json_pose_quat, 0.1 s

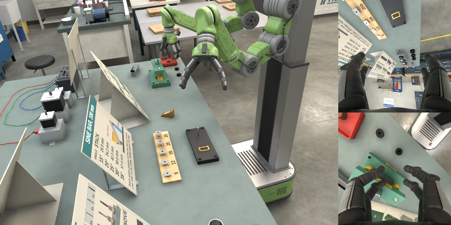R 468 -255 134, 1 -1 -100, -56 83 -1, 41, tips 19 -29 146, 18 28 146, -18 28 146, -18 -28 147. L 534 436 285, 30 57 -77, -88 47 0, 126, tips 18 74 147, 18 -74 147, -18 -74 147, -18 74 147. Base. Camera 851 1256 737, -18 -82 -54, -96 27 -8
{"right": {"position": [0.468, -0.255, 0.134], "rotation": [0.004, -0.294, 0.956, -0.005], "gripper": 0.041, "thumb": [0.019, -0.029, 0.146], "index": [0.018, 0.028, 0.146], "middle": [-0.018, 0.028, 0.146], "ring": [-0.018, -0.028, 0.147]}, "left": {"position": [0.534, 0.436, 0.285], "rotation": [0.294, -0.484, 0.806, 0.175], "gripper": 0.126, "thumb": [0.018, 0.074, 0.147], "index": [0.018, -0.074, 0.147], "middle": [-0.018, -0.074, 0.147], "ring": [-0.018, 0.074, 0.147]}, "base": [0.000, 0.000, 0.000]}

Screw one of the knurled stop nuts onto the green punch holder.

{"right": {"position": [0.446, -0.256, 0.091], "rotation": [0.000, -0.197, 0.980, -0.003], "gripper": 0.029, "thumb": [0.019, -0.022, 0.145], "index": [0.018, 0.018, 0.144], "middle": [-0.018, 0.018, 0.144], "ring": [-0.018, -0.017, 0.145]}, "left": {"position": [0.535, 0.435, 0.285]}}
